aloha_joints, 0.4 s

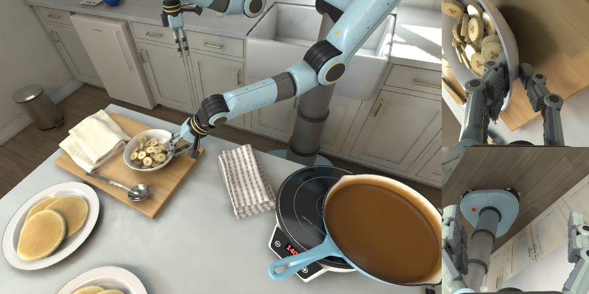R joints 30 0 86 0 -115 0, 516 -241 185, 0 0 -100, 0 -100 0, 104. L joints 26 -2 58 16 -45 -117, 654 167 63, 63 -23 -74, -70 25 -67, 8. Torso joints 703. Camera 630 730 680, -15 -64 -75, -95 31 -7
[0.454, -0.038, 1.013, 0.285, -0.786, -2.049, 0.08, 0.515, 0.000, 1.496, -0.001, -2.010, 0.000, 1.00, 0.703]

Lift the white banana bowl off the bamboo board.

[0.429, -0.038, 1.137, 0.268, -0.869, -2.018, 0.00, 0.513, 0.000, 1.499, 0.000, -2.011, 0.000, 1.00, 0.703]
